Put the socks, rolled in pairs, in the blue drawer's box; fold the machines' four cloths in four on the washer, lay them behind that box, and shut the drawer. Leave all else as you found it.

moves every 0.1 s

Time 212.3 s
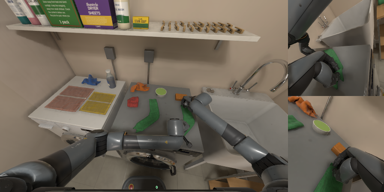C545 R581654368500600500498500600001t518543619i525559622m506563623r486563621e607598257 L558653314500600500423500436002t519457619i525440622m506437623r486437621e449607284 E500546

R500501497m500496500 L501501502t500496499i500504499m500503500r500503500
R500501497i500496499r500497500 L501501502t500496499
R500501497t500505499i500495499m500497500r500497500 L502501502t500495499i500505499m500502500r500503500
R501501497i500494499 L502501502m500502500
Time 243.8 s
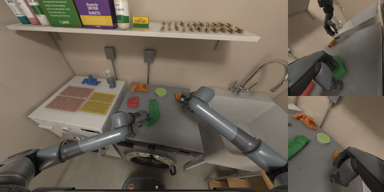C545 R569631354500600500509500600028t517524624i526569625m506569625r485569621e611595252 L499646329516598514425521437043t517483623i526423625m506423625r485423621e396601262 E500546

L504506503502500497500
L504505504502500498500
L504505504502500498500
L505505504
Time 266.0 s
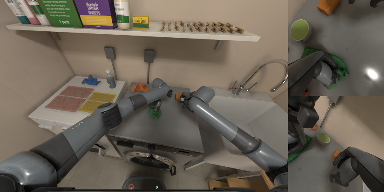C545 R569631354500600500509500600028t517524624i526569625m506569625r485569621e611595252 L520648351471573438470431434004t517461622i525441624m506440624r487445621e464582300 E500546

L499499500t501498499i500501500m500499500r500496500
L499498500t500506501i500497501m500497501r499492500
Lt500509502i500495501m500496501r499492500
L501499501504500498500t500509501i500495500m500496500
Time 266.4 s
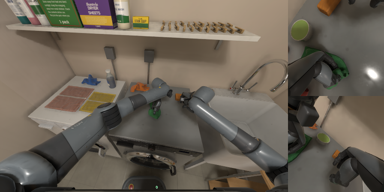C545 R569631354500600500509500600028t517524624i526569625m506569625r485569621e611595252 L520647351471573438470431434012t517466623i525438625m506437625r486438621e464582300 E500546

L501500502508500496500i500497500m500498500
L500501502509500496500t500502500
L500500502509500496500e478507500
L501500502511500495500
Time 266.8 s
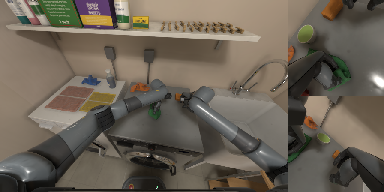C545 R569631354500600500509500600028t517524624i526569625m506569625r485569621e611595252 L520648352475582448466443426020t517472624i525435624m506435625r486435621e455586301 E500546

L501500501513500494500
L501500501513500494500
L501500502511500494500
L502500503510500495500
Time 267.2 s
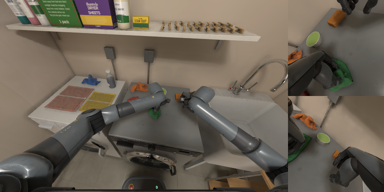C545 R569631355500600500509500600028t517524624i526569625m506569625r485569621e611595252 L521648354483592465461461417020t517472624i525435624m506435625r486435621e445590299 E500546

L502500503509500496500
L501501503508500496500
L501501503507500496500i500499500m500499500r500499500
L501501504506500497500
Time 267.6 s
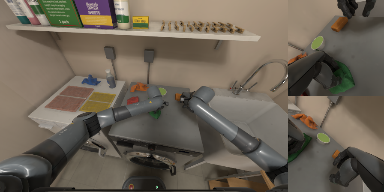C545 R569631354500600500509500600028t517524624i526569625m506569625r485569621e611595252 L522648355489597476459474412020t517472624i525435625m506435625r486435621e440593297 E500546

L502500504506500497500t500501500m500498500r500498500
L502501504506500497500i500499500m500499500
L502501504505500498500
hold
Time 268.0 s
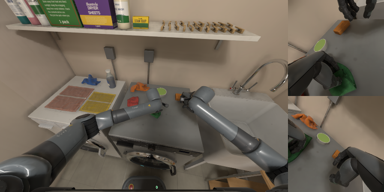C545 R569631354500600500509500600028t517524624i526569625m506569625r485569621e611595252 L523648358493599485458483411022t517472624i525434625m506434625r486433621e438594296 E500546

hold
hold
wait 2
L500496500
L500492501
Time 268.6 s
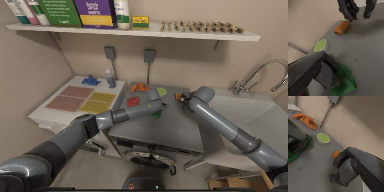C545 R569631354500600500509500600028t517524624i526569625m506569625r485569621e611595252 L523648358493599485458484411022t517473624i525434625m506434625r486433621e438594296 E500546

L500490501
L500491501
L500491501
L500491501
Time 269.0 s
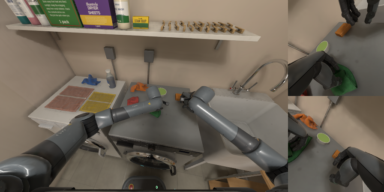C545 R569631354500600500509500600028t517524624i526569625m506569625r485569621e611595252 L523644358493599485458484411022t517473624i525434625m506434625r486433621e438593296 E500546

L500491501
L500491501
hold
L500498500
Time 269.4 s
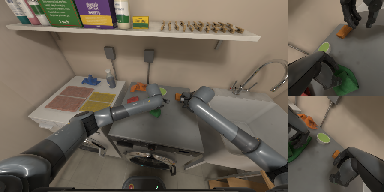C545 R569631354500600500509500600028t517524624i526569625m506569625r485569621e611595252 L523641359493599485458484411022t517473624i525434625m506434625r486433621e438592297 E500546

hold
hold
L499500497502500499500t500505500i500495500m500495500r500495500
L498500493503500498500t500511500i501489500m500489500r499490500
L497500492503500498500t500511500r499490500
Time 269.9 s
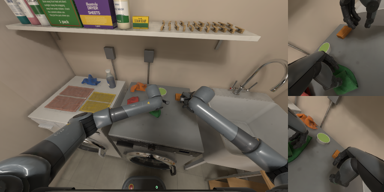C545 R569631354500600500509500600028t517524624i526569625m506569625r485569621e611595252 L523640357494599488458486410031t517477624i526429625m506429625r485429621e436593296 E500546

L497500492503500499500m500493500e490502497
L497500493503500499500
L498500493503500498500
L498500493503500498500
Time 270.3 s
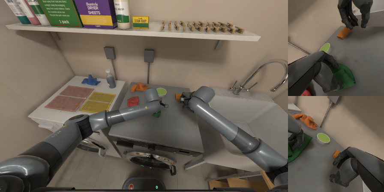C545 R569631354500600500509500600028t517524624i526569625m506569625r485569621e611595252 L522640354497600492458492410045t517484624i526423625m506422625r485423621e432595294 E500546

L498500492503500499500
L497500492503500499500
L497500493503500499500
L497501494504500498500
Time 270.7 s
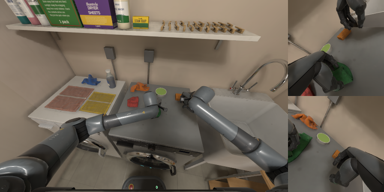C545 R569631355500600500509500600028t517524624i526569625m506569625r485569621e611595252 L521640352498600497458496409045t517484624i526423625m506422625r485423621e428597292 E500546

L498503494505500498500
L498505495505500498500
L499507497506500497500
L500508498508500496500
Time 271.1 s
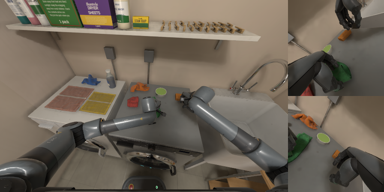C545 R569631354500600500509500600028t517524624i526569625m506569625r485569621e611595252 L520642350502600506458506410045t517484624i526423625m506422625r485423621e425600288 E500546

L499510498508500496500
L499510498508500496500
L499509499507500497500
L500509499504500498500
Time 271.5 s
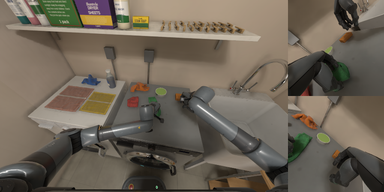C545 R569631354500600500509500600028t517524624i526569625m506569625r485569621e611595252 L520646349508598517459519411045t517484624i526423625m506422625r485423621e423604283 E500546

L500508500
L500507500
L500506500
L500506500499500500500
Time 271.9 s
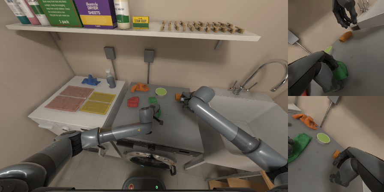C545 R569631354500600500509500600028t517524624i526569625m506569625r485569621e611595252 L520649349509598518459520411045t517484624i526423625m506422625r485423621e423605282 E500546

L500506500499500501500
L500504500
hold
hold
L500503501t500497500i500501500m500501500r500505500
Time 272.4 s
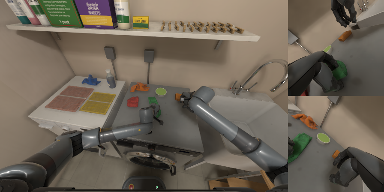C545 R569631355500600500509500600028t517524624i526569625m506569625r485569621e611595252 L520650350508598518459519411045t517484624i526423625m506422625r485423621e423605282 E500546

L501503502500500499500t501493500i500503500m500502500
L501504503501500499500t501488498i500506499m500503499r500505500
L501503503t501489498m500503499r500503500
L501503502501500500500t501487497i499507499m500505499r500503500
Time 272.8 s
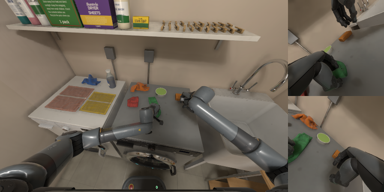C545 R569631355500600500509500600028t517524624i526569625m506569625r485569621e611595252 L521651350509598518459520411034t517476623i526426624m506425624r485427621e424605282 E500546

L501502502502500499500t501489498i499507499r500503500e500499501
L500502502i499507499m500504500r500503500
L500502502501500499500t500494499i500506499m500504500r500503500
L501502502502500499500t500496499i500505499m500504500r500504500
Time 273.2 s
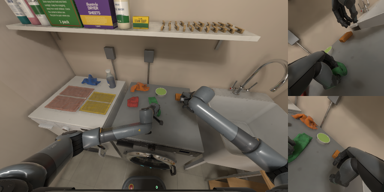C545 R569631355500600500509500600028t517524624i526569625m506569625r485569621e611595252 L521651351510597521459523412016t518464621i525433623m506430623r485431621e424605282 E500546

Lt500496499i500505499m500504500
L501502501501500499500t500496499m500503500r500503500
L501502501502500499500i500504500m500503500
L500502501503500499500t500496499i500504500r500502500
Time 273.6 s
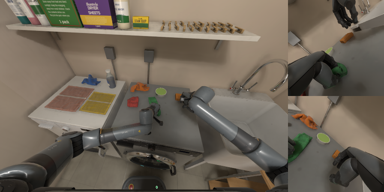C545 R569631355500600500509500600028t517524624i526569625m506569625r485569621e611595252 L522651352512596524459527413011t518462620i525436623m506434623r486435621e424606281 E500546

L500503501503500499500i500504500m500503500r500502500
L501503502503500498500t500495499i500505499r500502500
L501502502503500498500m500503500r500502500
L500502502504500498500t501494499i500505499r500502500
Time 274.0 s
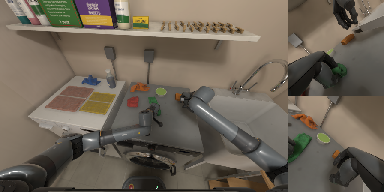C545 R569631355500600500509500600028t517524624i526569625m506569625r485569621e611595252 L522651353514595529460532414009t517462621i525437623m506435623r486437621e424607280 E500546

L500503502505499498500m500503500r500502500
L500503502506499497500r500502500
L500503502507500497500t501493498i500506498m500503499r500502500
Lm500504499r500502500
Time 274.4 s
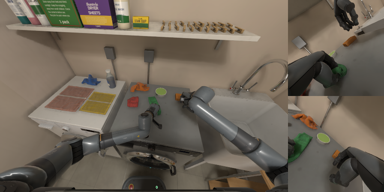C545 R569631355500600500509500600028t517524624i526569625m506569625r485569621e611595252 L522651354517591538462542418008t518461621i525437624m506436624r486439621e424610276 E500546

L500502501501500499500
hold
hold
hold
hold
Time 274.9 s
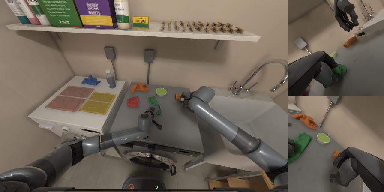C545 R569631355500600500509500600028t517524624i526569625m506569625r485569621e611595252 L522651354518590539462543418007t518461621i525438624m506437624r486440621e424610276 E500546

L500497502494497503500
L500491504488494505500
L501489503485492506500i499506499
L501490500485492505500e513490517
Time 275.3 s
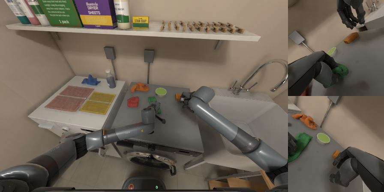C545 R569631354500600500509500600028t517524624i526569625m506569625r485569621e611595252 L522648354509597524468525409007t518462621i525438624m506437624r486440621e427608280 E500546

L500490496486493504500r500501500
L499491493487493504500t501492497i499507498m500504499
L498493491487492504500r500502500
L497494491487492503500t501491497
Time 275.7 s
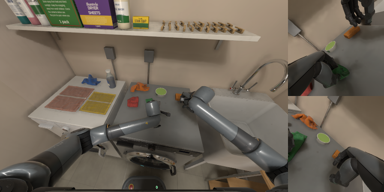C545 R569631354500600500509500600028t517524624i526569625m506569625r485569621e611595252 L521645351502600504478505403007t517462621i525439624m506438624r486441621e432605285 E500546

L497495490487492503500
L498495490487492503500
L498496491487492503500
L498497493487493502500t501490497
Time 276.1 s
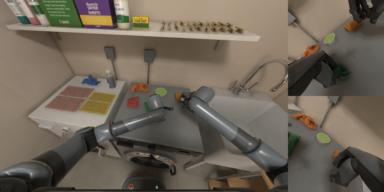C545 R569631354500600500509500600028t517524624i526569625m506569625r485569621e611595252 L520643346499599487488487402007t517462622i525439624m506438624r486442621e437605286 E500546

L498498497486494502500e511493508
L498499500485495502500e509487513
L499501503485496501500i499507498m500504499e508484515
L500502505485496500500e508482516
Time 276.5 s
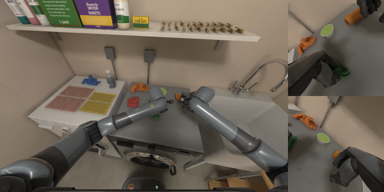C545 R569631354500600500509500600028t517524624i526569625m506569625r485569621e611595252 L520643345499593463497463407007t517462622i525440624m506439624r486442621e442601291 E500546

L500502505486497500500r500501500e508482516
L499502505487497501500t502489496e508482515
L499503505488498500500e508483513
L500503505490498500500e509487509
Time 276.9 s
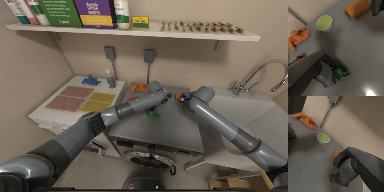C545 R569631354500600500509500600028t517524624i526569625m506569625r485569621e611595252 L520644347501584445501445416006t517463622i525440624m506439624r486442622e445593297 E500546

L500503506491499500500
L499504506492500500500
L499504506493500500500
L500504506494500500500
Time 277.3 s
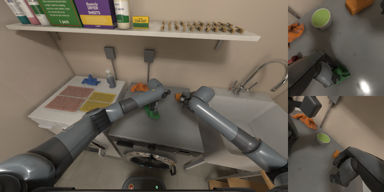C545 R569631354500600500509500600028t517524624i526569625m506569625r485569621e611595252 L519646349501576435501435424006t517463622i525440624m506439624r486442621e451589299 E500546

L500504506496500500500
L500503506497500500500
L499503507497500500500
L500503506
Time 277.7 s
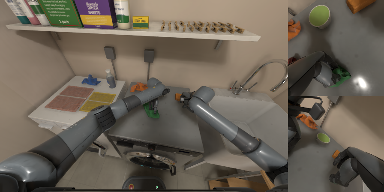C545 R569631354500600500509500600028t517524624i526569625m506569625r485569621e611595252 L519647352501573431501431427006t517463622i525440624m506439624r487443621e456586300 E500546

L500502504
hold
hold
hold
L498500501500497500500
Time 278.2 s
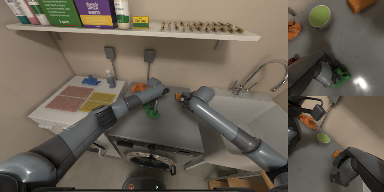C545 R569631355500600500509500600028t517524624i526569625m506569625r485569621e611595252 L519647352501573432502432427006t517463622i525440624m506439624r487443621e458585300 E500546

L496499502500494500500
L494499501500493500500
L494500501501493500500
L495499501501493500500
